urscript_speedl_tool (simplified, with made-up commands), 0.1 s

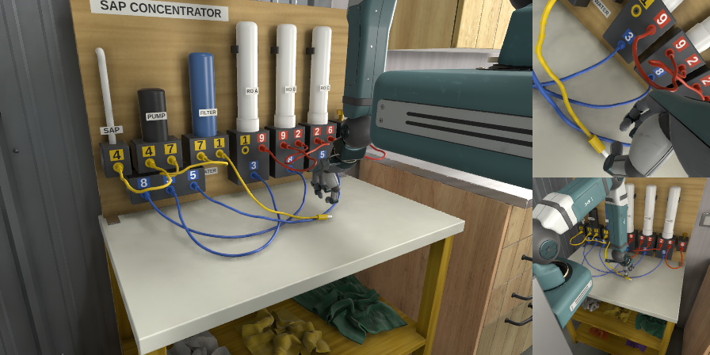R 156 352 860, 7 100 3, -40 0 92, 10, tips 17 28 107, 18 64 108, 6 43 74. Camera 404, 0 32 95, 100 -1 0

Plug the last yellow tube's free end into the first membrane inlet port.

speedl(in_tool([-0.006, 0.001, 0.004, 0.00, 0.00, 0.00]), a=5)
rq_move(233)
set_thumb([0.000, 0.034, -0.009])
set_index([0.000, -0.036, -0.010])
set_middle([0.000, -0.001, -0.011])
